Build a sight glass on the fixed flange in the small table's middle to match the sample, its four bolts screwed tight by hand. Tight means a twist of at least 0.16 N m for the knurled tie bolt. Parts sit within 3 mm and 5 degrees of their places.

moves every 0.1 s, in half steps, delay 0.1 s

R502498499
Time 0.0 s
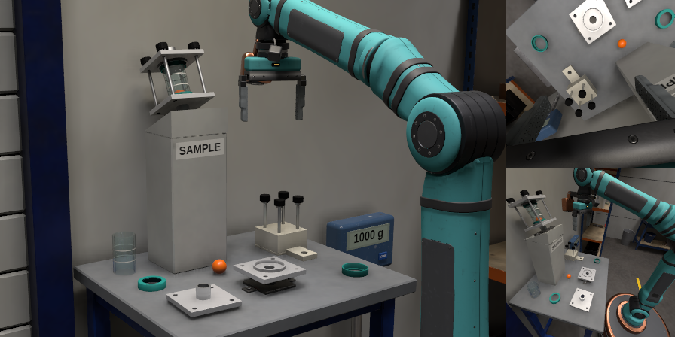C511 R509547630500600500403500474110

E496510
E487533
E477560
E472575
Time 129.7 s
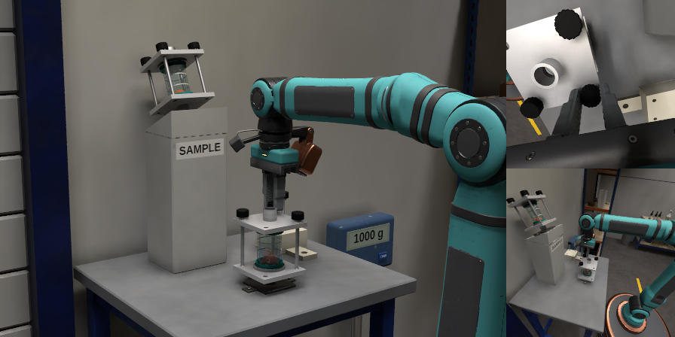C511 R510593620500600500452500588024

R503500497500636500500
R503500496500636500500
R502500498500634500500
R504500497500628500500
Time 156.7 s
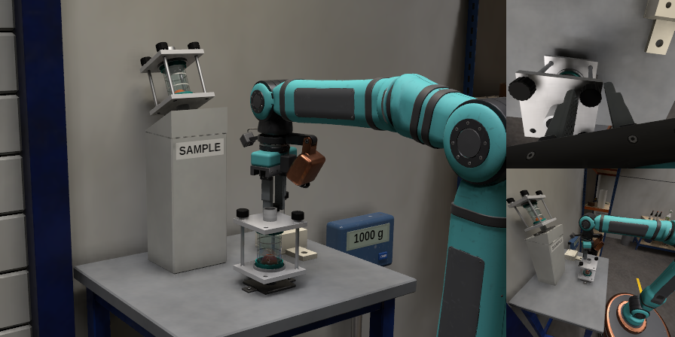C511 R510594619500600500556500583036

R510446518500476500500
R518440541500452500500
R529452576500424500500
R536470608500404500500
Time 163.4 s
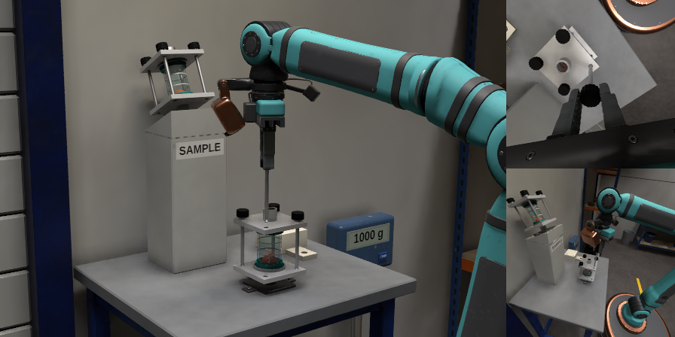C511 R506565591500600500515500401024

R500520500
R502526498
R502536498
R502554498
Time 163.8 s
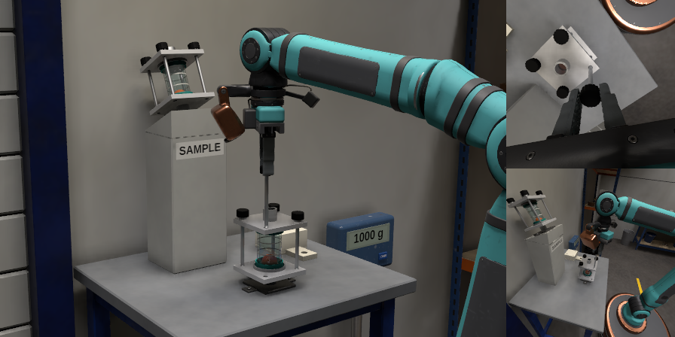C511 R506569592500600499515499401024

R502572498
R502584498
R503586496
R503574496
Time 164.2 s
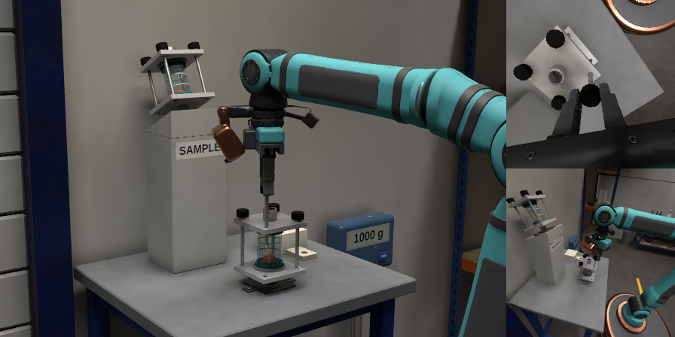C511 R506580592500600499515499401024

R500560498
R500542498
R500528498
hold
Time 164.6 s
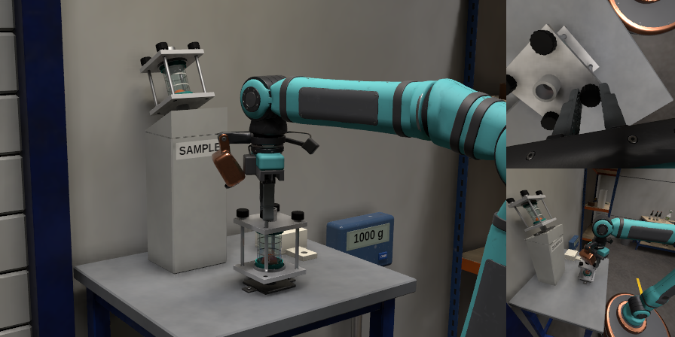C511 R506591592500600500515500401024

hold
hold
R502502498500542500500
R502502498500586500500
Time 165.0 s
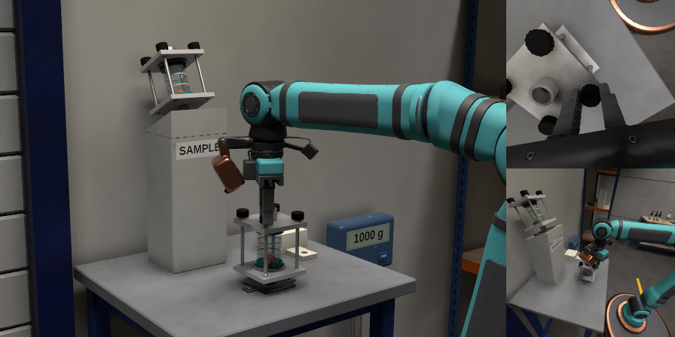C511 R506593592500600500515500401024

R502502498500620500500
R502502498500632500500
R502502498500634500500
R502502499500634500500
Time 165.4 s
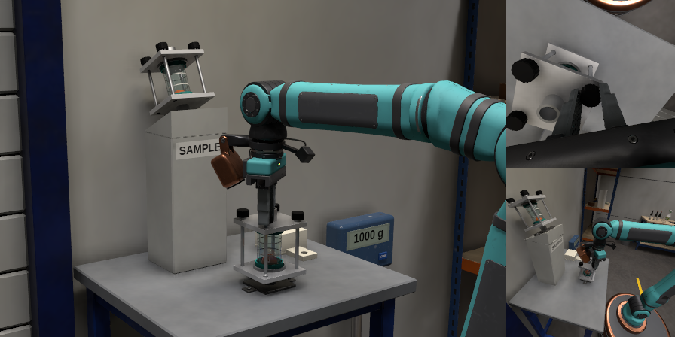C511 R506593592500600500460500408024

R502502499500636500500
R501502499500636500500
R503502499500636500500
R503502499500636500500
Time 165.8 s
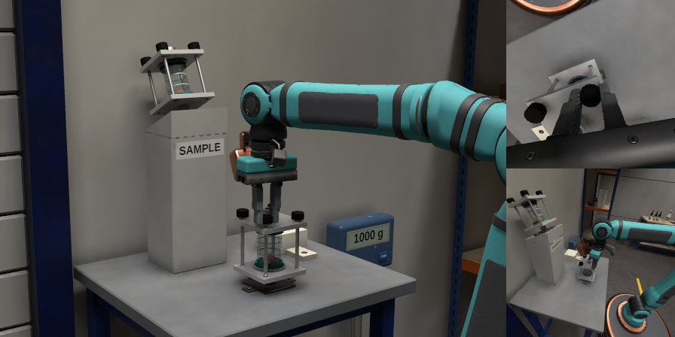C511 R506593592500600500407500463024

R502502498500636500500
R504502498500636500500
R504502499500636500500
R504502498500636500500
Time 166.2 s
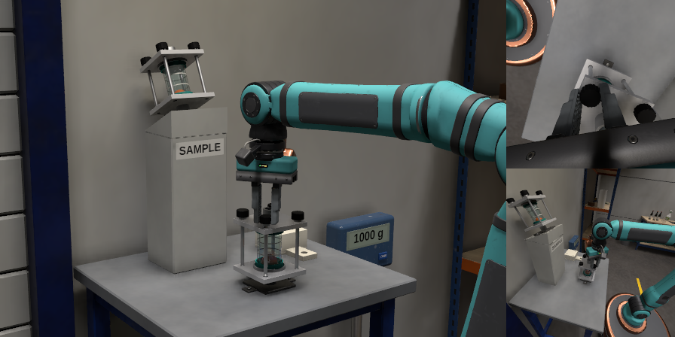C511 R505593592500600500408500539024

R503502498500636500500
R504502499500636500500
R504502498500636500500
R503502499500636500500
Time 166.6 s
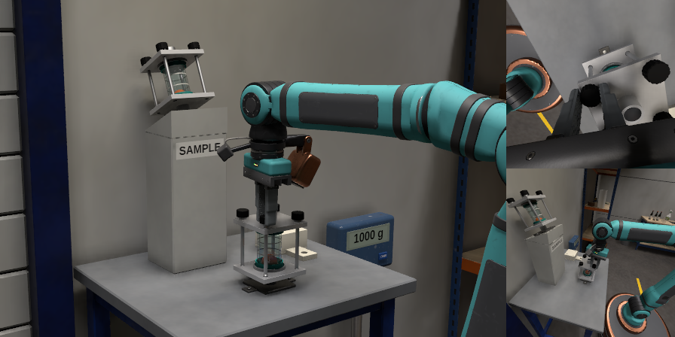C511 R505593592500600500462500592024

R504502499500636500500
R504502498500628500500
R504502499500592500500
R504502499500544500511
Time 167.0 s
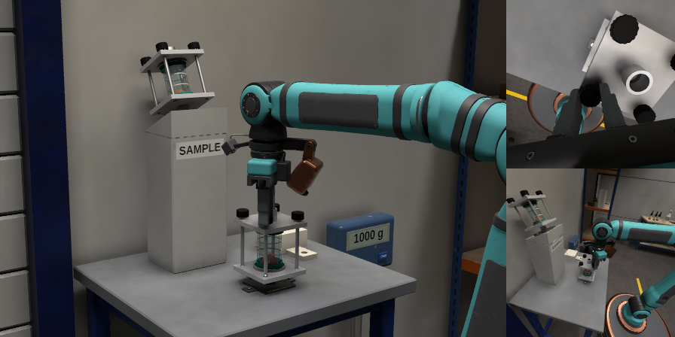C511 R505593592500600500537500593024

R503502498500476500500
R503502498500418500500
R502498499500382500500
R501496497500368500500
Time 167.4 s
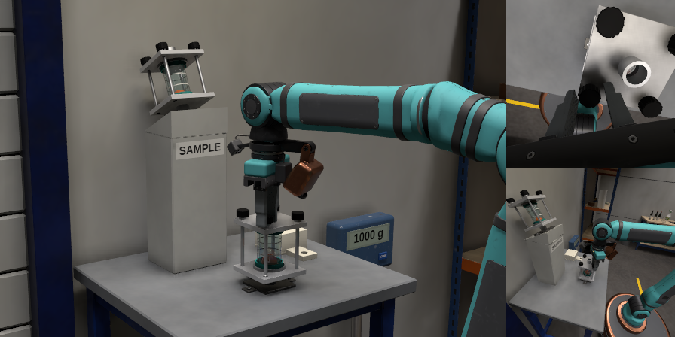C511 R506594592500600500538500592035

R500496498500364500500
R500498498502362500500
R500498498502362500500
R501498498503362499500
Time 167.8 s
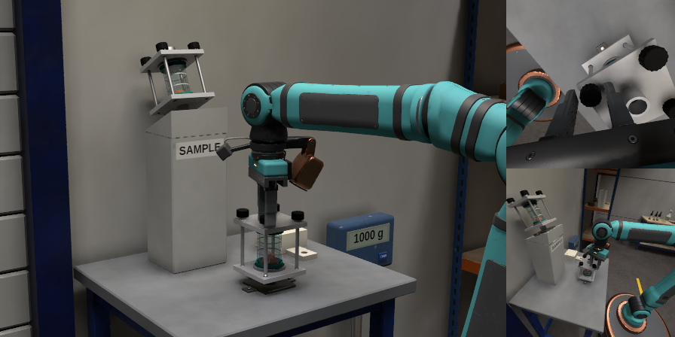C511 R506593592500600500463500593035

R501498498501362498500
R501498499500362500500
R502498499500362500500
R502496499500362500500
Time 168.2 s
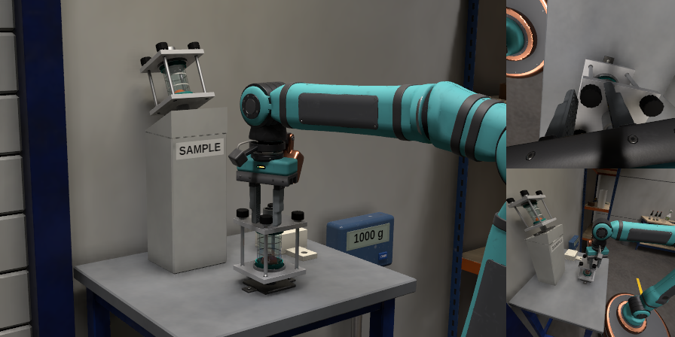C511 R506593592500600500407500538035

R502496498500362500500
R502498498500362500500
R500498498500362500500
R501498498500362500500
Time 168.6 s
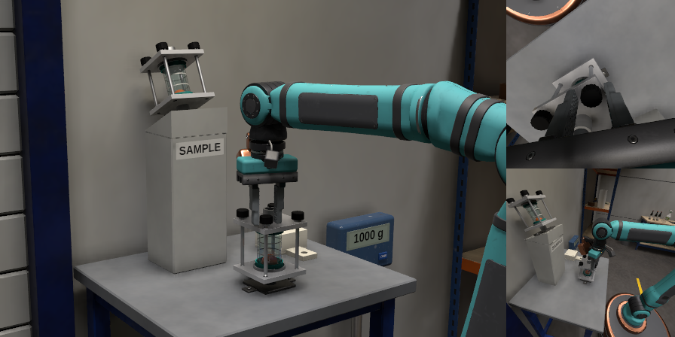C511 R506593592500600500408500460035

R501498498500362500500
R501498499500362500500
R502498499500362500500
R501498497500362500500
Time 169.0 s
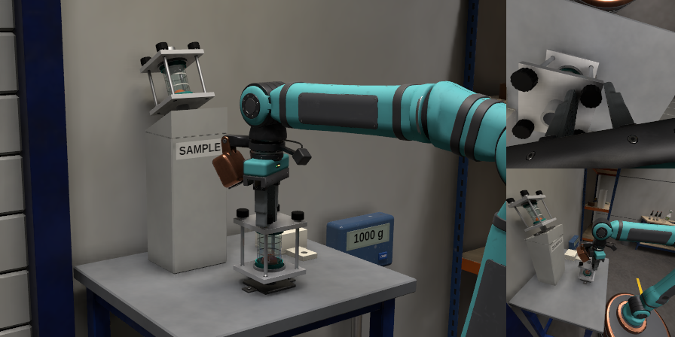C511 R506593592500600500465500406035

R502498498500362500500
R502498498500362500500
R502498499500362500500
R501498498500362500500
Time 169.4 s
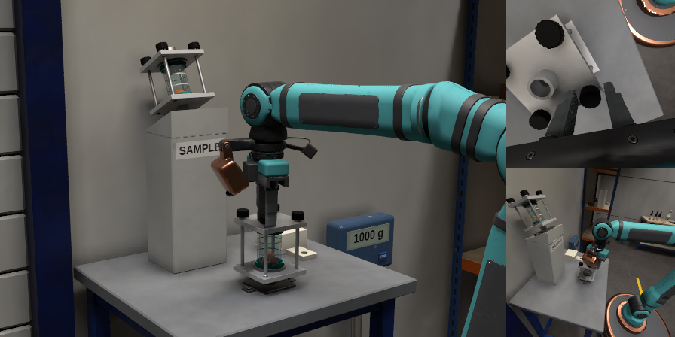C511 R506593592500600500543500410035

R501496498500362500500
R501496499500362500500
R502498499499362498500
R499498498499362498500
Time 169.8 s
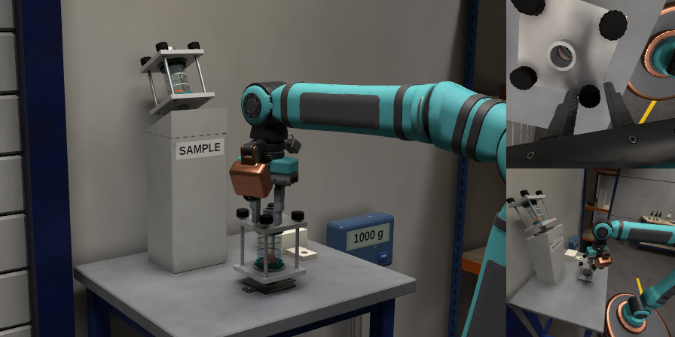C511 R506593592500600500595501468035

R500498498500362498465
R500498498500416500500
R501498498500502500500
R503498499500580500500
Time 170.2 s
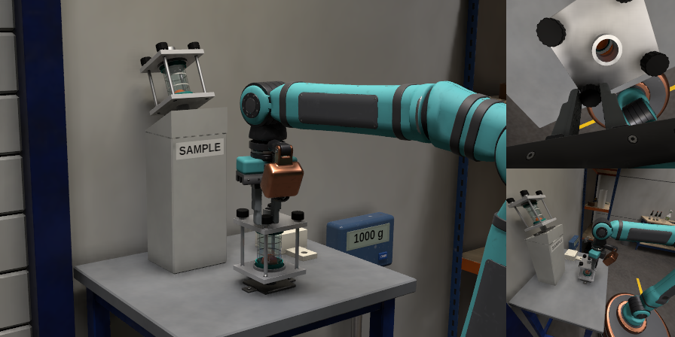C511 R506593592500600500592500540025

R503498499500622500500
R502498499500636500500
R502498498500638500500
R504498497500640500500
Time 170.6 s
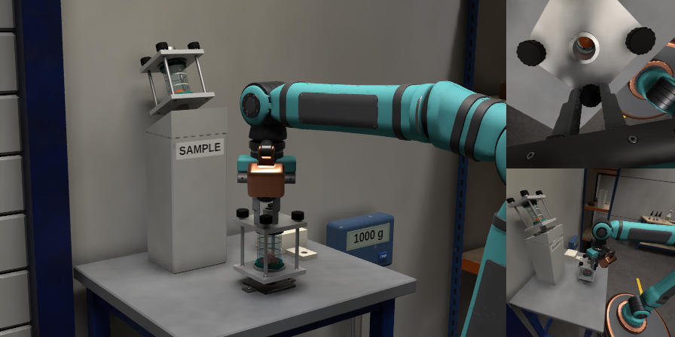C511 R506593592500600500599500487025

R504498499500640500500
R503498498500640500500
R503498497500640500500
R504498498500640500500
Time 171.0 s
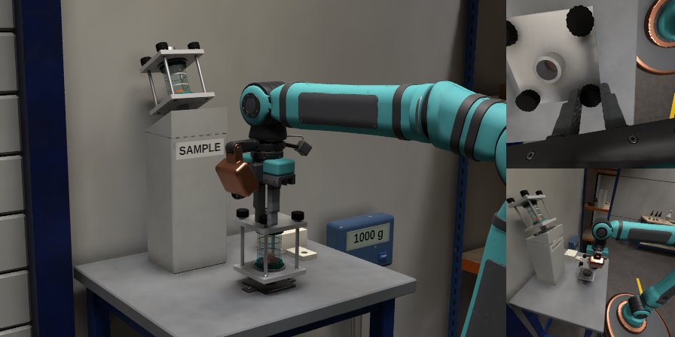C511 R505593592500600500560500420025

R503498499500640500500
R502498499500640500500
R504498498500640500500
R504498497500640500500
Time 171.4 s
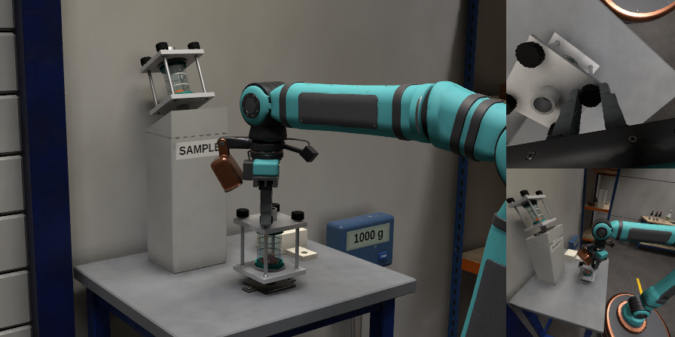C511 R505593592500600500484500401025

R504498499500640500500
R503498498500640500500
R503498497500638500500
R504498498500638500500
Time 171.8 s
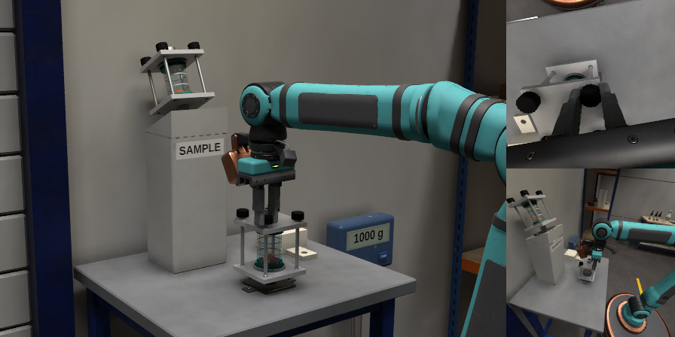C511 R506593592500600500418500443025

R503498499500640500500
R502498498500640500500
R504498498500640500500
R504498497500640500500
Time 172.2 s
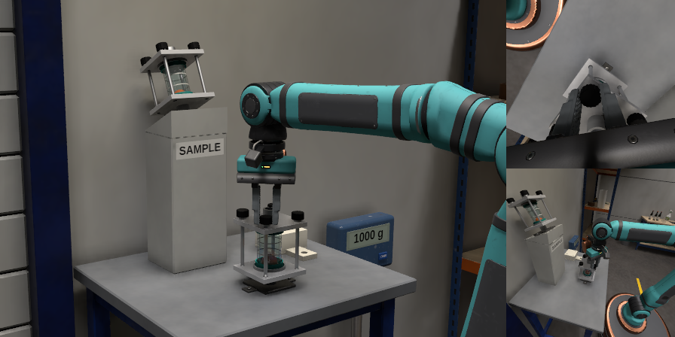C511 R506593592500600500402500519025

R504498498500640500500
R503498498500640500500
R503498497500640500500
R503498499500640500500
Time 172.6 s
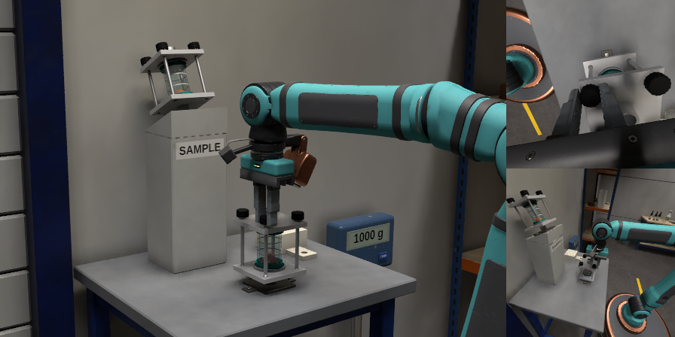C511 R506593592500600500445500584025

R503498499500638500500
R502498498500638500500
R504498498500626500500
R504498499500586500500
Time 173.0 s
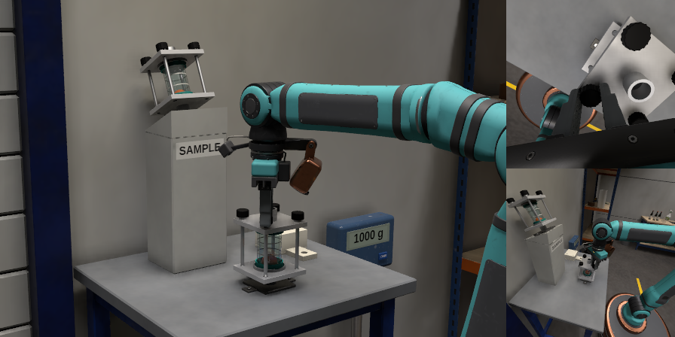C511 R506593592500600500522500598025

R504498498500546500500
hold
hold
hold
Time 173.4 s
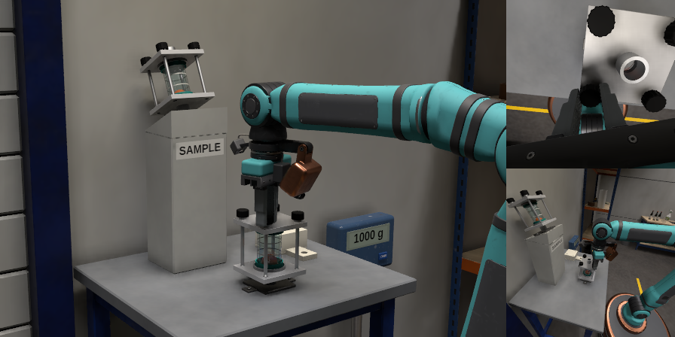C511 R506593592500600500556500583025

R503498498500456500510
R503498498502412499500
R503498498502376499500
R502498499500366500500
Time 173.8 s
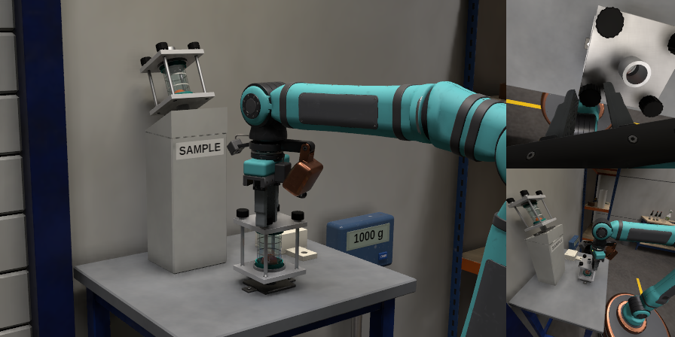C511 R506593592500600500539500592035

R500498500500362500500
R500498498500362500500
R500498498502362500500
R501498496502362501500
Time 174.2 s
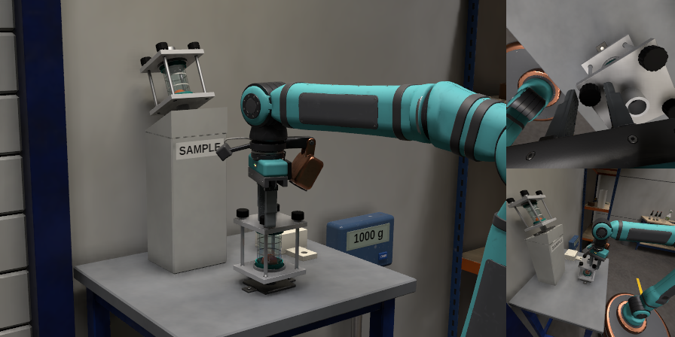C511 R506593592500600500463500593035

R501498498500362500500
R501498499500362500500
R502498499500362500500
R501498497500362500500
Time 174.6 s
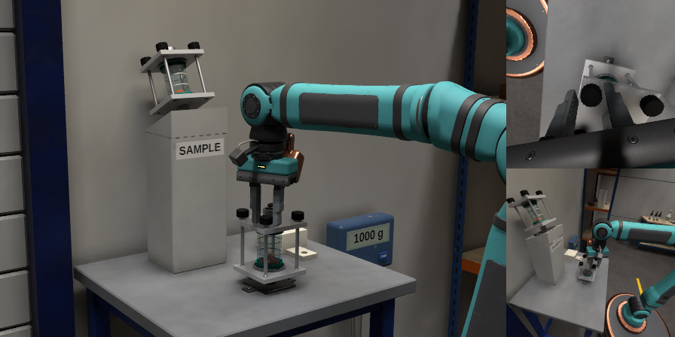C511 R506593592500600500407500538035

R502498498502362500500
R500498498502362500500
R500498498500362500500
R501498498500362500500
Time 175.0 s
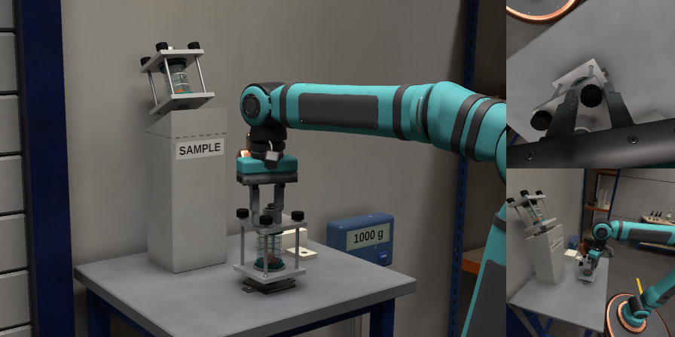C511 R506593592500600500408500460035

R501498498500362500500
R501498499500362500500
R502498499500362500500
R502498499500362500500
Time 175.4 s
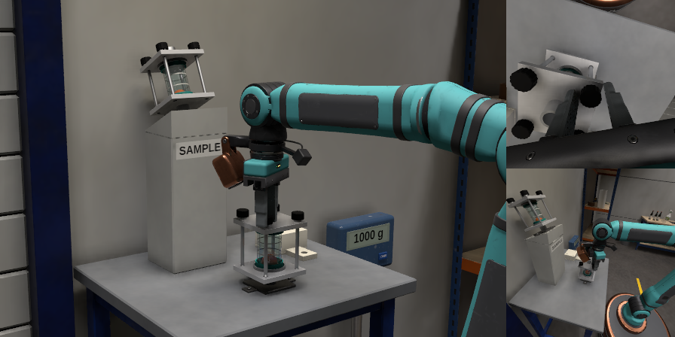C511 R506593592500600500465500406035

R502498500500362500500
R502498498500362500500
R500498498500362500500
R501498498500362500500
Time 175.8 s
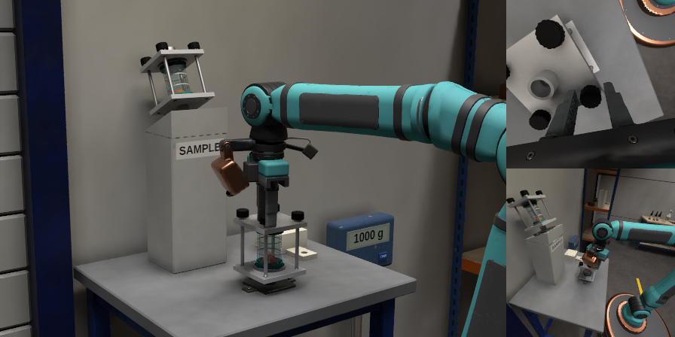C511 R506593592500600500543500410035

R501498498500362500500
R501498499501362499500
R501498497501362497500
R501498497499362498500
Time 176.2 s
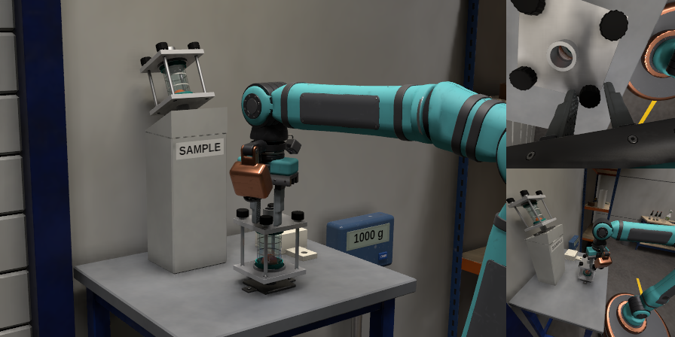C511 R506593592499600500595501468035

R500498498500362498465
R500498498500418500500
R502498499500504500500
R503498499500580500500
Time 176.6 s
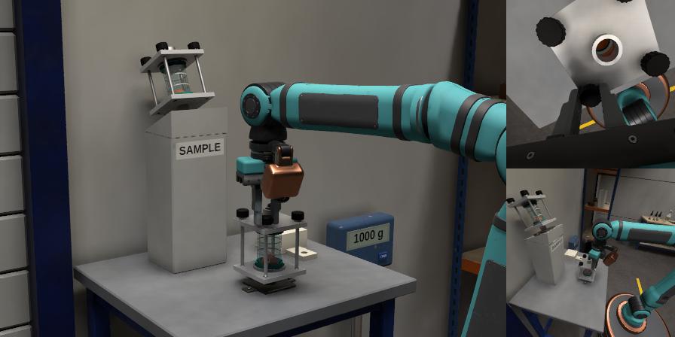C511 R506593592500600500592500540024

R503498499500620500500
R502498499500636500500
R502498498500640500500
R504498499500640500500
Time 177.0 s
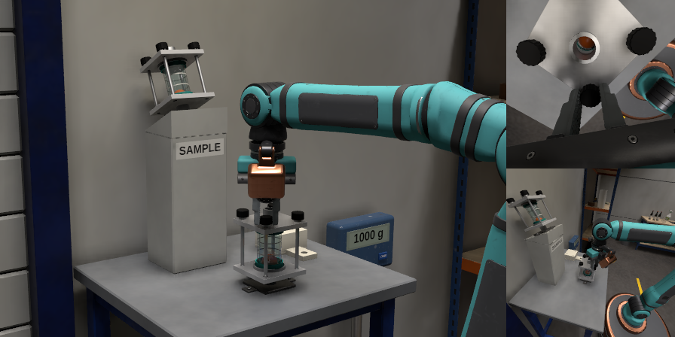C511 R505593592500600500599500487024

R504498499500640500500
R503498498500640500500
R504498499500642500500
R504498498500642500500
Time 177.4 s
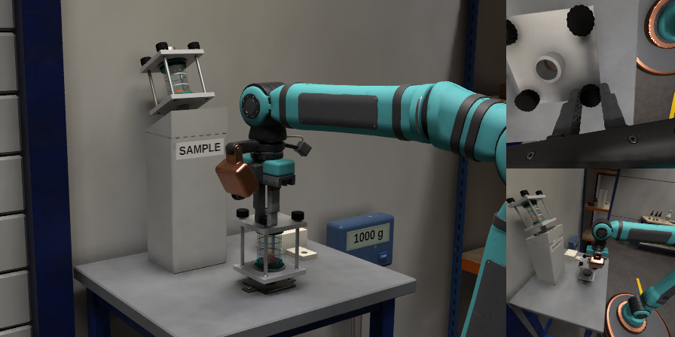C511 R505593592500600500560500420024

R503498499500642500500
R504498499500640500500
R504498498500640502500
R504498497500640502500
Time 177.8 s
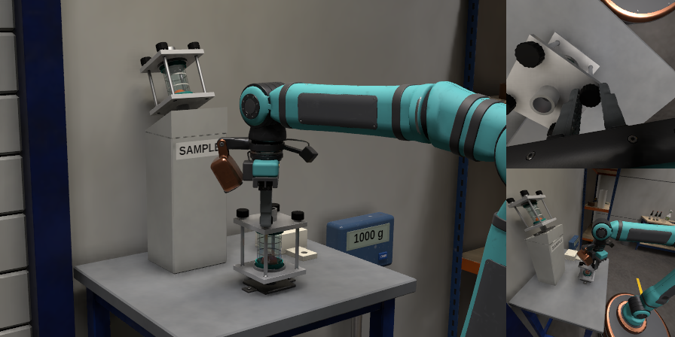C511 R505593592500600500484500401024

R504498499501640502500
R503498498500642500500
R503498497500642500500
R504498498500642500500
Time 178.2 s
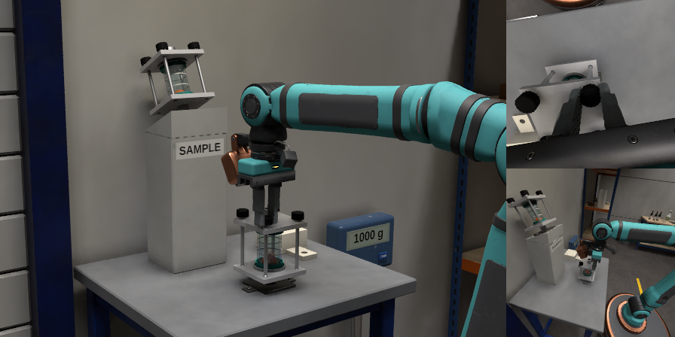C511 R505594592500600500418500442024

R503498497500640500500
R502498498500640500500
R504498498500640500500
R504498497500640500500
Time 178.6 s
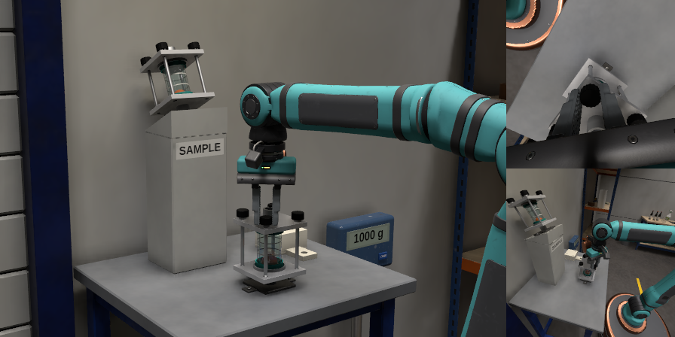C511 R506594592500600500402500518024

R504500498500640500500
R503500498500640500500
R503500497500640500500
R503500499500640500500
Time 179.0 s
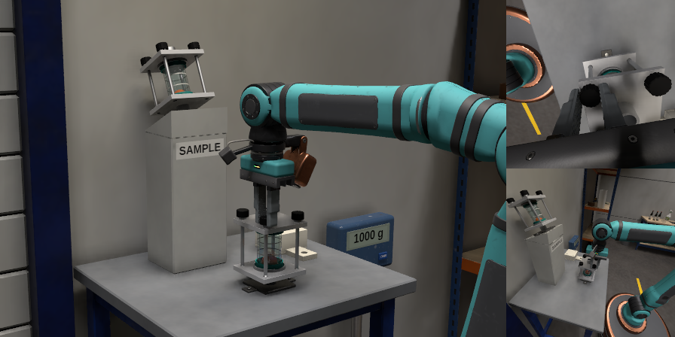C511 R506594592500600500445500583024

R503500499499640502500
R502500498500640502500
R502500498500626502500
R502498500500586500500
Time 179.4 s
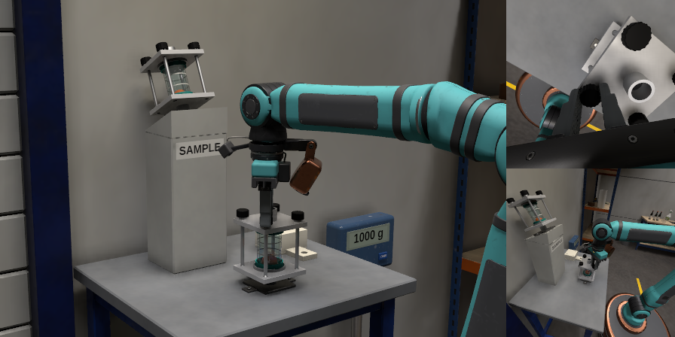C511 R506594592500600500522500598024

R502498499500546500500
hold
hold
hold
